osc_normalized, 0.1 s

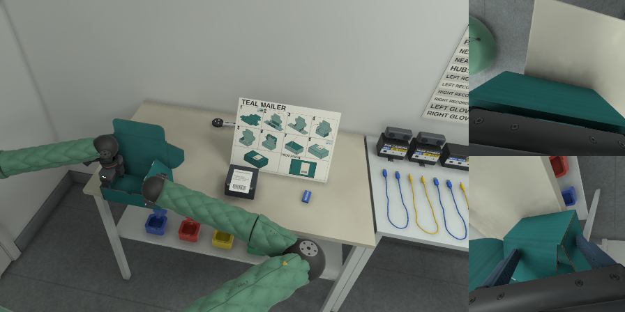R 719 -82 878, 58 29 -76, -81 23 -54, 100. L 759 110 815, 0 0 -100, 100 0 0, 100. Base. Camera -78 -495 1891, 72 11 -69, 20 -98 5

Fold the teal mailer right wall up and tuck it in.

[0.016, 0.018, -0.008, -0.114, 0.095, 0.017, -0.81, 0.000, 0.000, 0.000, 0.000, 0.000, 0.000, -0.82, 0.000, 0.000, 0.000]
